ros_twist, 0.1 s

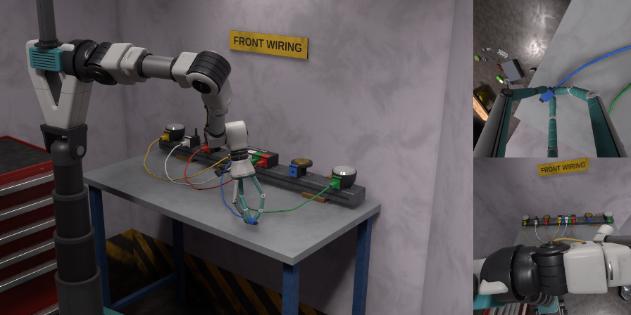R 239 -594 45, -9 -26 -96, 99 -16 -5, 15, tips 0 -17 199, 9 7 198, -11 8 198. Base. Camera -1344 -1517 885, 81 50 -32, 52 -85 0

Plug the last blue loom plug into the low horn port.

twist: {linear: {x: 0.114, y: 0.019, z: 0.046}, angular: {x: 0.00, y: 0.05, z: 0.68}}
gripper: {position: 0.000}
thumb: {thumb_x: 0.000, thumb_y: 0.000, thumb_z: 0.000}
index: {index_x: 0.000, index_y: 0.000, index_z: 0.000}
middle: {middle_x: 0.000, middle_y: 0.000, middle_z: 0.000}
cmd_vel: {linear: {x: 0.000, y: 0.000}, angular: {z: 0.00}}
